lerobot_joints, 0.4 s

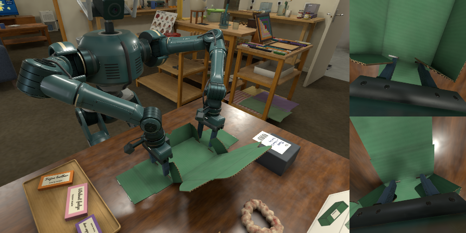R joints 107 27 -125 88 -66 59 -37, 505 -119 777, -1 14 -99, -100 6 2, 63. L joints 106 25 -123 85 -66 58 -44, 519 110 779, 2 -16 -99, -100 6 -3, 57. Torso joints 257. Base. Camera 910 -438 1314, -61 58 -54, 68 73 2
{"right_j1.pos": 107.2, "right_j2.pos": 26.7, "right_j3.pos": -124.8, "right_j4.pos": 87.9, "right_j5.pos": -65.8, "right_j6.pos": 58.9, "right_j7.pos": -36.9, "right_grip.pos": 58, "left_j1.pos": 106.1, "left_j2.pos": 25.4, "left_j3.pos": -123.5, "left_j4.pos": 85.3, "left_j5.pos": -66.2, "left_j6.pos": 58.3, "left_j7.pos": -44.3, "left_grip.pos": 52, "t1.pos": 257.2, "forward.pos": 0.0, "left.pos": 0.0, "turn_left.pos": 0.0}

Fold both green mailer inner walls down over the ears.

{"right_j1.pos": 108.8, "right_j2.pos": 32.0, "right_j3.pos": -125.1, "right_j4.pos": 90.0, "right_j5.pos": -69.7, "right_j6.pos": 64.5, "right_j7.pos": -56.1, "right_grip.pos": 60, "left_j1.pos": 108.0, "left_j2.pos": 29.9, "left_j3.pos": -124.4, "left_j4.pos": 86.5, "left_j5.pos": -69.9, "left_j6.pos": 63.2, "left_j7.pos": -64.0, "left_grip.pos": 61, "t1.pos": 256.7, "forward.pos": -0.1, "left.pos": 0.1, "turn_left.pos": 0.0}
